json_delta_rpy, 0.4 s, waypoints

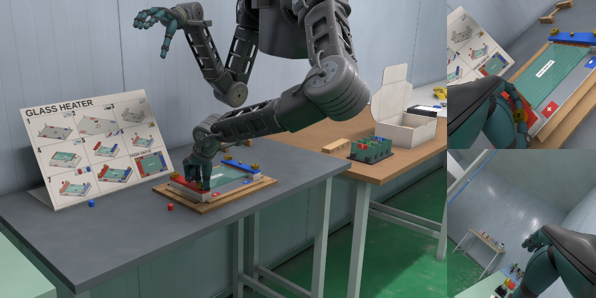R 419 41 449, 46 54 -70, 44 54 71, 96, tips 15 -12 123, 21 106 124, 4 106 125, -13 107 122. L 322 160 47, 0 1 -100, -26 97 1, 7, tips 17 -31 106, 22 -63 108, 7 -44 64, -10 -42 57. Base. Camera 528 1296 546, -22 -92 -31, -97 23 0

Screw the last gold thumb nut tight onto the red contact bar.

{"right": {"position": {"x": 0.2, "y": 0.0, "z": 0.3}}, "left": {"position": {"x": -0.3, "y": -3.3, "z": 0.7}, "rotation": {"roll": -0.3, "pitch": 0.5, "yaw": -44.4}, "grip": 0.00, "thumb": {"thumb_x": 2.1, "thumb_y": -13.8, "thumb_z": -7.1}, "index": {"index_x": -2.0, "index_y": 13.0, "index_z": -7.3}, "middle": {"middle_x": 0.0, "middle_y": -0.5, "middle_z": -1.1}, "ring": {"ring_x": 0.0, "ring_y": -1.0, "ring_z": -1.1}}, "base": {"forward": -0.2, "left": -0.1, "turn_left": 0.0}}
